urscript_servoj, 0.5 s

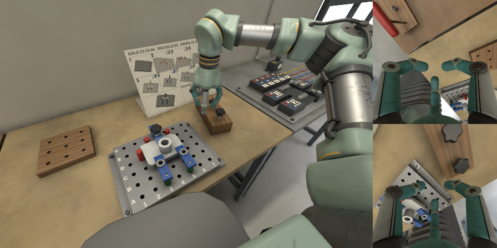R joints 116 46 -105 100 -108 111 -12, 490 -259 142, 0 -1 -100, -89 -46 0, 45, tips 0 -30 146, 27 15 147, -27 15 147. L joints 134 76 -102 113 -130 150 -11, 342 426 214, 0 0 -100, 98 19 0, 30, tips 0 23 133, 20 -12 132, -20 -12 132. Torso joints 248. Base. Head -22 43. Camera 102 -30 469, 68 -27 -68, -37 -93 0
servoj([2.0242, 0.8006, -1.8376, 1.7407, -1.8856, 1.9347, -0.2104]) # right
rq_move(174) # right
set_thumb([0.000, -0.030, 0.146]) # right
set_index([0.027, 0.015, 0.147]) # right
set_middle([-0.027, 0.015, 0.147]) # right
servoj([2.3336, 1.3313, -1.7776, 1.9650, -2.2730, 2.6257, -0.1990]) # left
rq_move(201) # left
set_thumb([0.000, 0.023, 0.133]) # left
set_index([0.020, -0.012, 0.132]) # left
set_middle([-0.020, -0.012, 0.132]) # left
set_torso([0.248])
set_base([0.000, 0.000, 0.0000])
set_head([-0.3823, 0.7504])

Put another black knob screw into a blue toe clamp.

servoj([2.0895, 0.8891, -1.9579, 1.7015, -1.8659, 1.8954, -1.1633]) # right
rq_move(173) # right
set_index([0.027, 0.015, 0.146]) # right
set_middle([-0.026, 0.016, 0.147]) # right
set_index([0.019, -0.011, 0.132]) # left
set_base([0.000, 0.000, 0.0004])
set_head([-0.3806, 0.7505])
